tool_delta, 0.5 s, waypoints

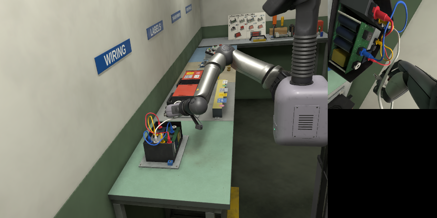R -22 515 1117, -3 43 90, -100 0 -4, 1, tips 16 28 90, 16 46 92, 6 38 52, -9 37 46. Base. Camera 1523, -5 40 91, 99 12 0

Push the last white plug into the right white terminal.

R529501526505497502499t500511495i502489494m500500501r500499501
